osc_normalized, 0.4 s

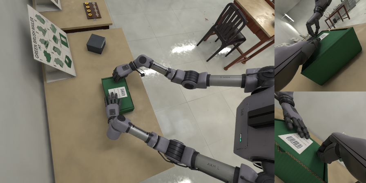R 729 -104 870, 31 34 -89, 58 68 46, 0, tips 15 48 121, 21 53 126, 5 49 124, -11 51 121, -29 52 109. L 662 69 814, 18 -27 -95, -46 83 -32, 29, tips 55 -104 74, 30 -143 97, 5 -154 102, -20 -145 98, -44 -120 88. Base. Camera 562 305 1718, 1 -42 -91, -91 -37 17

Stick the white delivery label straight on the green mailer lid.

[-0.004, 0.000, -0.008, 0.000, 0.000, 0.000, 0.99, 0.000, 0.000, 0.000, 0.000, 0.000, 0.000, 0.000, 0.000, 0.000, 0.000, 0.000, 0.000, 0.000, 0.000, 0.000, -0.021, -0.014, 0.032, 0.000, 0.000, 0.000, 0.73, 0.000, 0.000, 0.000, 0.000, 0.023, 0.018, 0.000, 0.000, 0.000, -0.003, -0.002, -0.006, 0.000, 0.000, 0.000, 0.000, 0.000, 0.000]
